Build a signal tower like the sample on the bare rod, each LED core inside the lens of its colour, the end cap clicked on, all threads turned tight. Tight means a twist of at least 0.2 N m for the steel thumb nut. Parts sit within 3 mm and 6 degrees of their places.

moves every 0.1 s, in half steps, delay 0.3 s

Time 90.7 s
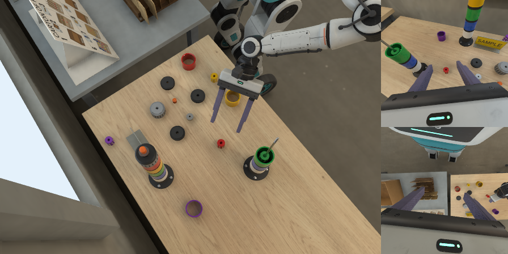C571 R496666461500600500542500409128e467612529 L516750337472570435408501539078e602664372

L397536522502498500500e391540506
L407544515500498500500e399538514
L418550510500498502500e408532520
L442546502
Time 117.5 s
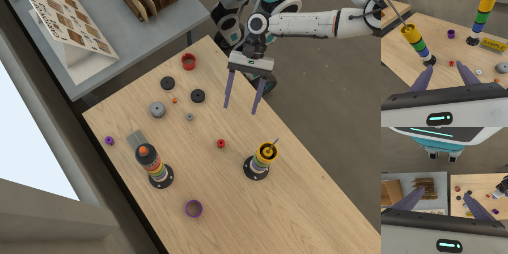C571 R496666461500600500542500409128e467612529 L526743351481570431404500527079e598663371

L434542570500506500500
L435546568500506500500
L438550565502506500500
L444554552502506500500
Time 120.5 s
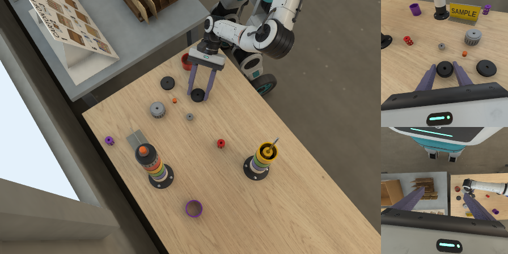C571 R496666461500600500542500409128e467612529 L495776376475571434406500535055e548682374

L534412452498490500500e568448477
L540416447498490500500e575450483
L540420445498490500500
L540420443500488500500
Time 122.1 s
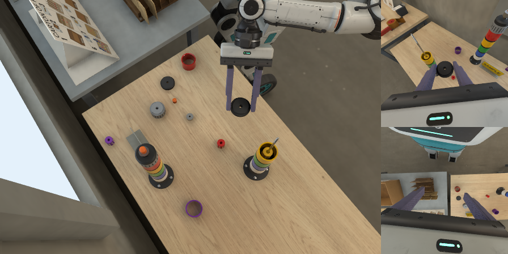C571 R496666461500600500542500409128e467612529 L529704331496571430400500505055e606662374

L547432438500490500500
L548454436498492500500e507508506
L546480438498492500500e509514508
L535496450498494500500
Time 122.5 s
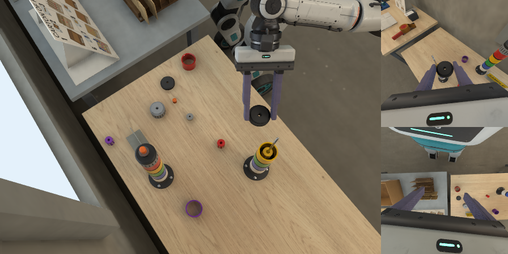C571 R496666461500600500542500409128e467612529 L537690320501571430400500498055e608662375

L523504466
L511506486
hold
L500500500
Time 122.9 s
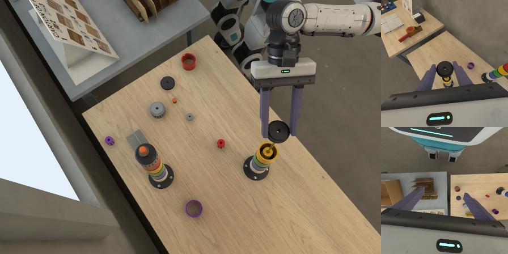C571 R496666461500600500542500409128e467612529 L547686307505571430400500493055e611664377

hold
L500502500
L500510500
L500520502500498500500
L500524500
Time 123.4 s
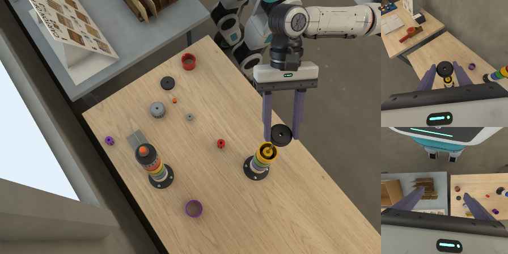C571 R496666461500600500542500409128e467612529 L547686307505571429400500493055e611664377

L500524500500500500500
L500536500
L500554500
L498570500
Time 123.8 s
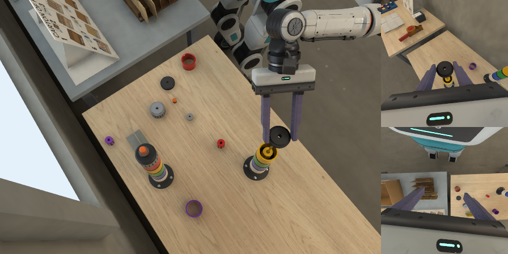C571 R496666461500600500542500409128e467612529 L547691307505571429400500493055e612665377

L500582500
L500586502
L500582502
L500566500e498502500
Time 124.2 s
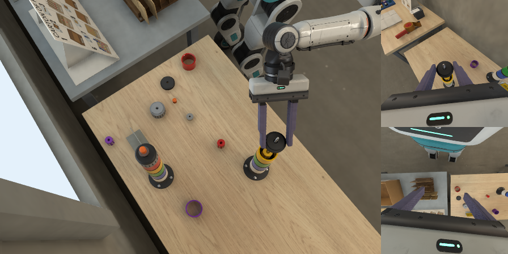C571 R496666461500600500542500409128e467612529 L547703307505571429400500493055e614665378

L500550500e498506500
L500532500
L500518500500500500519
L500508500
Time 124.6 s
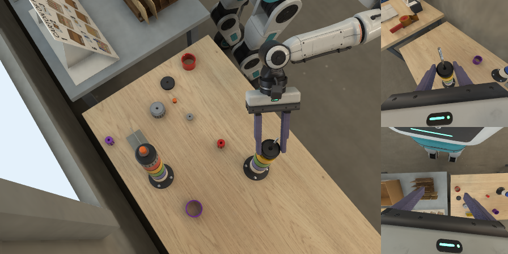C571 R496666461500600500542500409128e467612529 L547721307505571429400500493055e614665379

hold
hold
hold
hold
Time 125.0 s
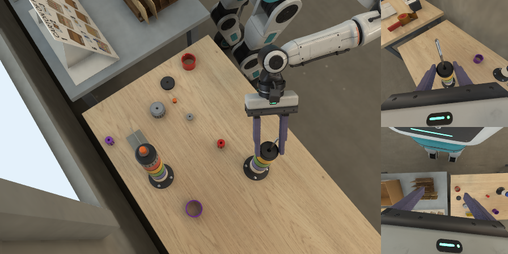C571 R496666461500600500542500409128e467612529 L547723307505571429400500493057e614665379

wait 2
L498494522
L496488548500500500476
L493484574
L484488589
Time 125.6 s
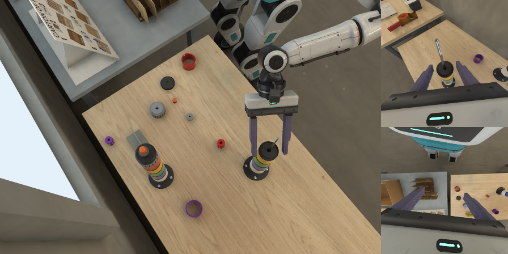C571 R496666461500600500542500409128e467612529 L547723307505571429400500493074e614665379

L467518579500502500500
L449552561502504500500
L437576540502504500500
L436586525500504500500
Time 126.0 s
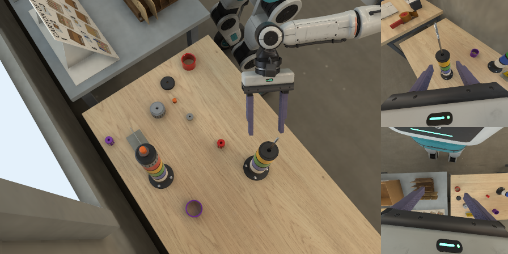C571 R496666461500600500542500409128e467612529 L544721324505570429400500493069e616665380

L437588518500504500500
L438588514502506500500e401498467
L443592511
L448590504502504500500
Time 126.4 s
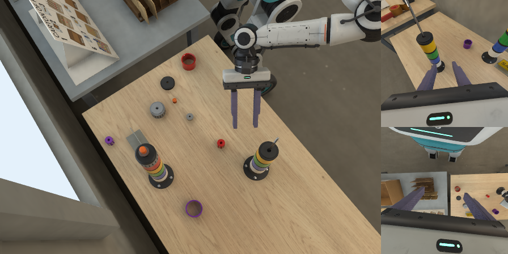C571 R496666461500600500542500409128e467612529 L529740332503570429400500496050e596663370

L461590500502504500500
L471582494500504500500
L484562490500504500500
L493538493
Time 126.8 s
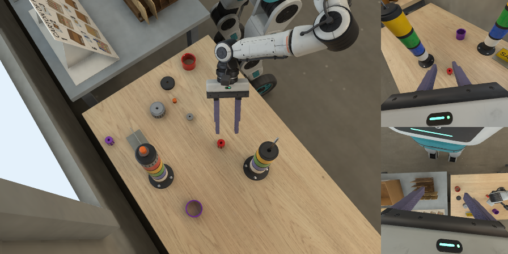C571 R496666461500600500542500409128e467612529 L518760333501571429400500499050e575666367

L499518496e504510501
hold
hold
hold
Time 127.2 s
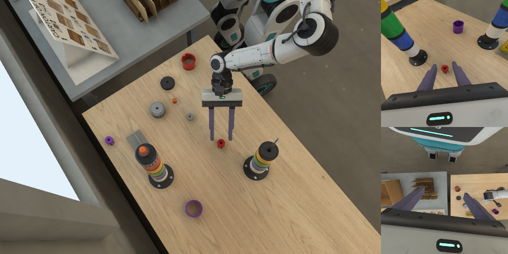C571 R496666461500600500542500409128e467612529 L516770332500571429400500501050e569670367

L502510492
L501524484
L502536482
L501542486
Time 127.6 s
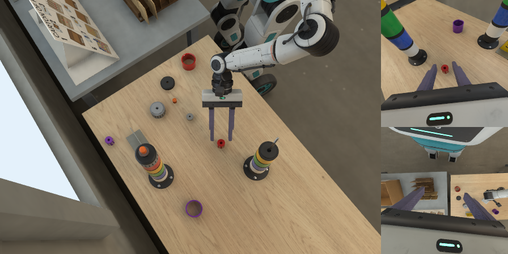C571 R496666461500600500542500409128e467612529 L516770331500571429400500501050e570670367

L500534492
L498524498500500500472
L502514500
L500506500
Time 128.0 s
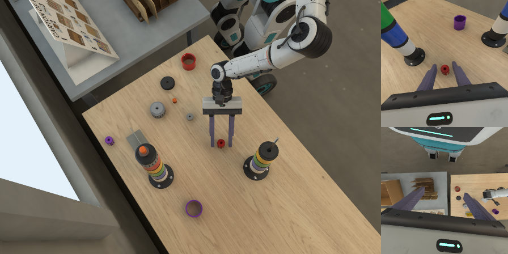C571 R496666461500600500542500409128e467612529 L517778328500571429400500501050e567674368

hold
hold
hold
hold
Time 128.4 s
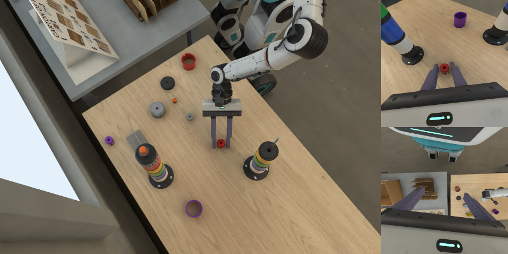C571 R496666461500600500542500409128e467612529 L516780328500570429400500500026e565676368

hold
L500480500
L502454500
L504426499
L507408495e548456494
L512398492500498500500
